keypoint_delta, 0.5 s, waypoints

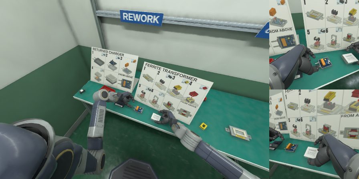R 155 605 299, -67 67 33, 45 0 89, 37, tips 15 11 124, 15 83 125, 7 43 74, -10 40 66, -21 39 60. L -19 585 389, 53 82 -21, -37 0 -93, 18, tips 15 -24 125, 15 -70 125, 6 -44 74, -10 -40 66, -22 -39 59. Base. Head 14 48. Camera 641, 0 75 67, 100 0 0

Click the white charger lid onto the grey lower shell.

R493517501498500499504499506t500500500i500500500m500500500r500500500l500500500 L500500500501500504498500496t500500500i500500500m500500500r500500500l500500499 B500500500 E499500
